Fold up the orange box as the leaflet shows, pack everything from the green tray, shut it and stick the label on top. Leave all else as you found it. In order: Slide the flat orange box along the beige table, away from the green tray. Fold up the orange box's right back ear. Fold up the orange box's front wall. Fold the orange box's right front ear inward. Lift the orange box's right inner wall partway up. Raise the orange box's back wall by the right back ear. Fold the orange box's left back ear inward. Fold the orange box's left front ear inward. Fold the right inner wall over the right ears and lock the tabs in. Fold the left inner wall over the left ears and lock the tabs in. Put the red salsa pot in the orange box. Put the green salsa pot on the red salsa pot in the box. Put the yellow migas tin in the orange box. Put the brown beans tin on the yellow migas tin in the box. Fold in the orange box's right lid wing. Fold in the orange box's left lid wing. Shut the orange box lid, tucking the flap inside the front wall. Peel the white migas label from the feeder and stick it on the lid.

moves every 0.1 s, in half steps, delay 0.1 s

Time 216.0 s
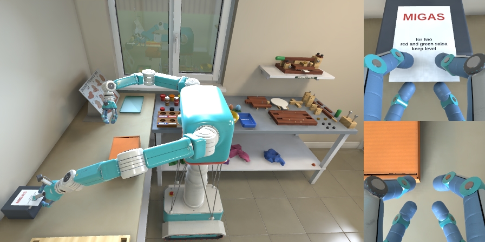C535 R393673489507582443422541548030t500478623i522500623m500522623r478500623e443631568 L348696377418558500459442571035t500524623i524500623m500476623r476500623e456629370

Lt500495500i495500500m500504500r504500500
hold
Lt500495500i495500500m500504500
Lt500495500i495500500m500504500r504500500
Lt500495500i495500500m500504500r504500500
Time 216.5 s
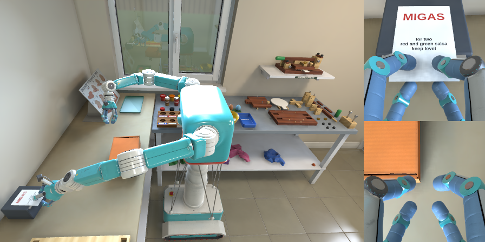C535 R393673489507582443422541548030t500478623i522500623m500522623r478500623e443631568 L349696377418557500459442571026t500519623i520500623m500479623r479500623e456629370

Lt500495500i495500500m500504500r504500500
Lt500495500i495500500m500504500r504500500
Lt500495500i495500500m500504500r504500500
Lt500495500i495500500m500505500r504500500
Lt500495500i495500500m500505500r504500500
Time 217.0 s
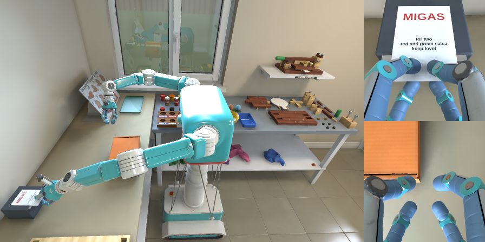C535 R393673489507582443422541548030t500478623i522500623m500522623r478500623e443631568 L349696377418558500459442571013t500511623i513500623m500485623r485500623e456629370

Lt500495500i494500500m500505500r505500500
Lt500495500i494500500m500505500r505500500
Lt500500499i499500499m500500499r503500500
Lt500496497i493500496m500506497r505500497
Lt500493495i489500493m500511494r510500494
